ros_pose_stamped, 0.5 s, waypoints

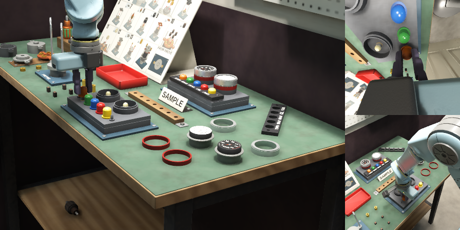R 467 43 60, 0 0 -100, -100 1 0, 18. Camera -80 -1146 496, 52 78 -36, 84 -55 3
pose: {position: {x: 0.4665, y: 0.0432, z: 0.0600}, orientation: {x: 0.702, y: -0.712, z: 0.000, w: 0.001}}
gripper: {position: 0.0176}

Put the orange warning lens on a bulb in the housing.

pose: {position: {x: 0.4667, y: 0.0438, z: 0.0495}, orientation: {x: 0.703, y: -0.712, z: 0.001, w: 0.000}}
gripper: {position: 0.0148}
